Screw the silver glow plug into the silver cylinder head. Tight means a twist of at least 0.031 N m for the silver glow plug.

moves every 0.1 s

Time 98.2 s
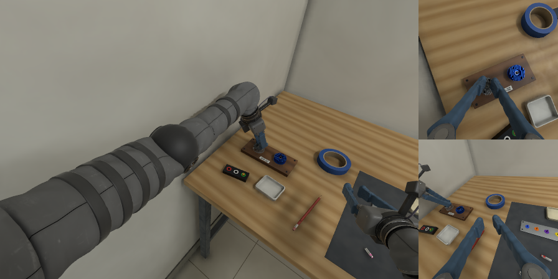C543 R599625336517547587598500480022e645552236 L554649404540590514533500405012e483576325

L498499503495460508500
L497499503495446508500
L496500504497438505500
L495500504501435501500
L495500503507436499500
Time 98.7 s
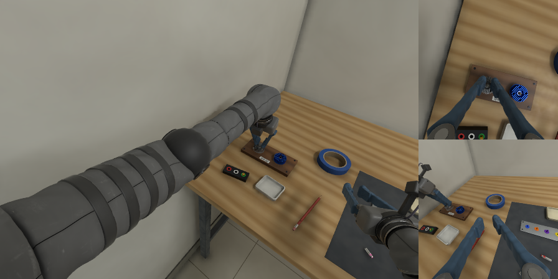C543 R599625336517547586598500480022e645552236 L552649405516594530588500452012e490576321

L495501502510442498488
L497501501509460498500
hold
hold
hold
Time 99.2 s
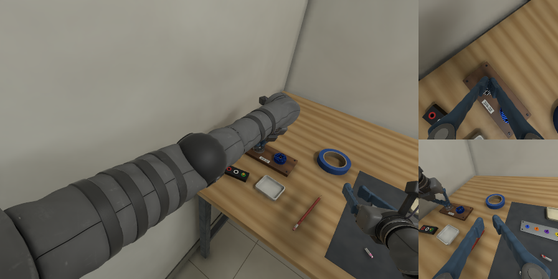C543 R599625336517547587598500480022e645552236 L551649406499590543600500504000e496575317

hold
L500501500499505500500
L502502499495522501500
L504502499491540502500
L505502498491554502500
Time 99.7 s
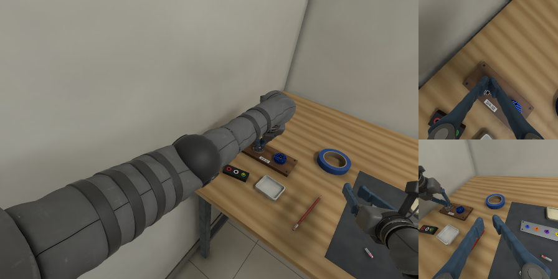C543 R599625336517547587598500481022e645552236 L552649406506592538599501483000e493577319

L505502497494561502500
L504501496499563499500
L504500496504561495500
L503499496506557492510
L503499497505541492506
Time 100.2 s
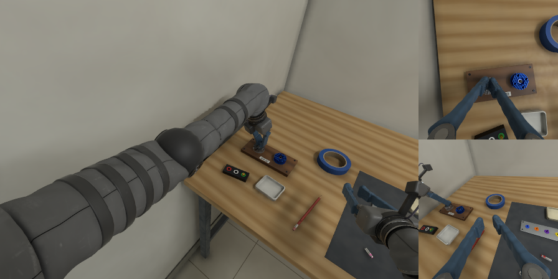C543 R599625336517547587598500480022e645552236 L553649404534592518550499413000e485577324

L502499498503523495500
hold
L500499501501500500500
L499500502498483504500
L498500503496465508500
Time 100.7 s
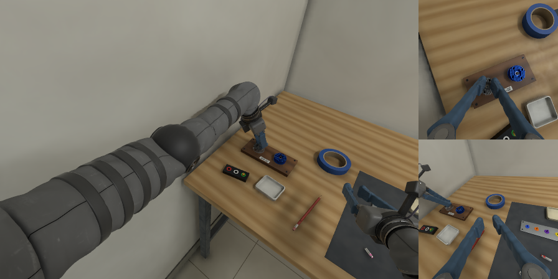C543 R599625336517547587598500480022e645552236 L553649404539591515536500407012e484576325

L498499503495449508500
L496499503496440506500
L495500503499436502500
L495501503505436499500
L495501502510438498488
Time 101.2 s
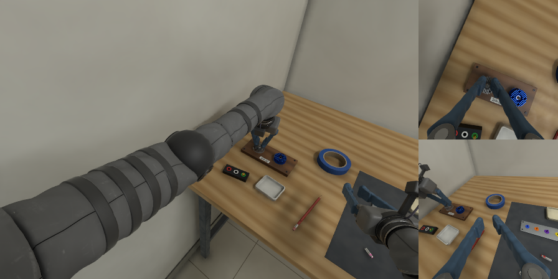C543 R599625336517547586598500480022e645552236 L552649406512594532593500464012e491576320

L497501501510454498500
hold
L499500500503490500500
hold
L500501500
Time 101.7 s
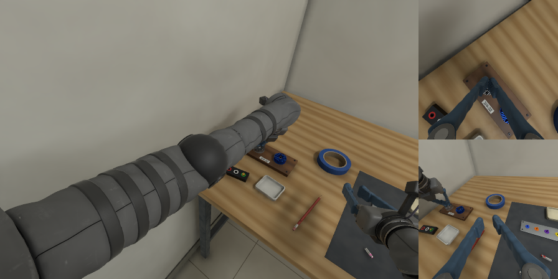C543 R599625336517547587598500480022e645552236 L551649406498590543600500504000e497575317

L500501500500501500500
L502502500496516500500
L503502499491535501500e480504512
L504502498490551502500
L505502498493560502500
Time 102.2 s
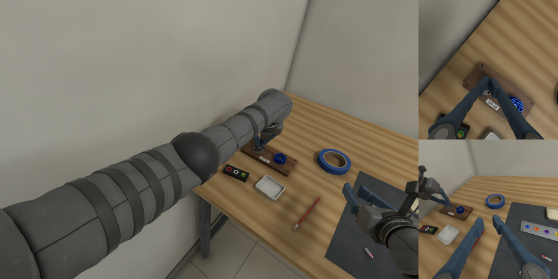C543 R599625336517547587598500480022e645552236 L552649406509593535596501473000e492576320

L505501497498563500500
L504500496502563496500
L504499496505560492500
L503499496506547492500
L502499498504528494500
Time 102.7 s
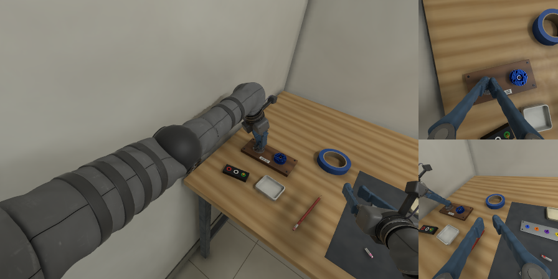C543 R599625336517547587598500481022e645552236 L553649404537591516541499409000e484576325

hold
L501499499501504499500
hold
hold
hold
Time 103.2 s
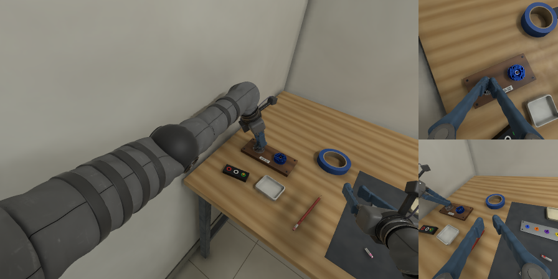C543 R599625336517547587598500480022e645552236 L554649404541590514531500405000e483576325

hold
L501500500500500500510
L501500500500500500506
hold
hold
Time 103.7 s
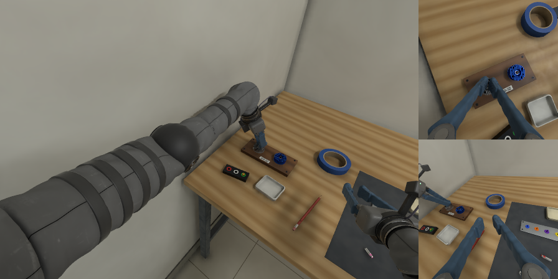C543 R599625336517547587598500480022e645552236 L554649404541590514531500405011e484576325

hold
hold
L499499501499495501500
L498499502497479504500
L498500503495461508500
L497500503495447508500
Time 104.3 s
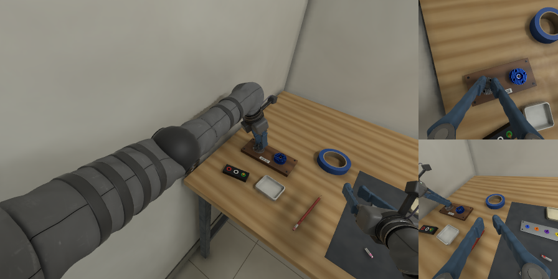C543 R599625336517547587598500480022e645552236 L553649404534592518549499413012e485577324

L496500503496439505500
L495500503501435501500
L495501503506436499500
L496501502510441498488
L497501501509459498500
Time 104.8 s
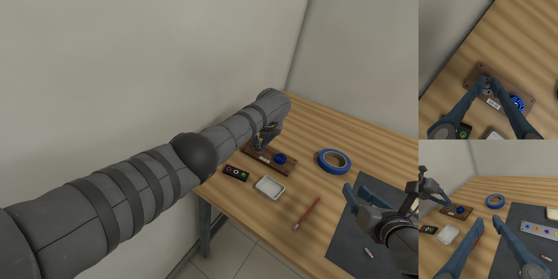C543 R599625336517547586598500480022e645552236 L552649406505592538599501484012e494576319

L498500501506478499500
hold
L499500500
hold
L500501499499503500500
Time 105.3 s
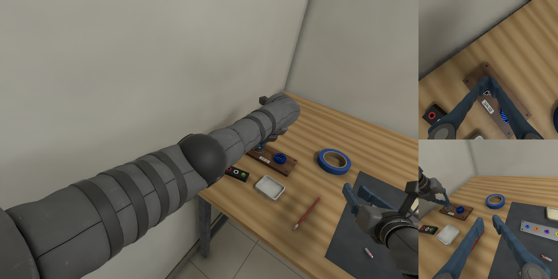C543 R599625336517547587598500480022e645552236 L551649406498590543600500504000e496575317

L502502499495519501500
L504502499491538502500
L505502498490553502500
L505502497494561502500
L505501496499563499500
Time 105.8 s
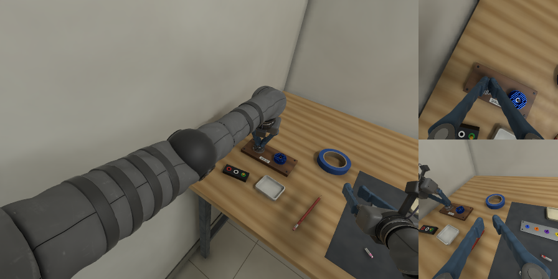C543 R599625336517547587598500480022e645552236 L552649405516594530588500452000e491575321

L504500496503562495500
L503499495506559492510
L502499496505543492506
L501499498504524495500
L501499499
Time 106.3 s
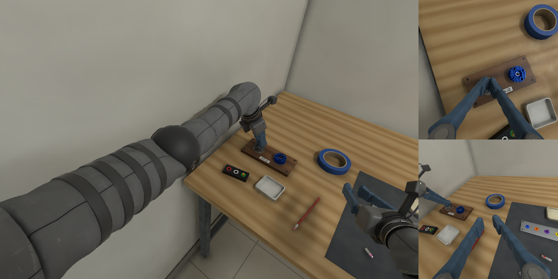C543 R599625336517547587598500480022e645552236 L554649404540590514534500406006e484576325

hold
hold
L500500500500499500500
L499500501498485503500
L498500503495467507500
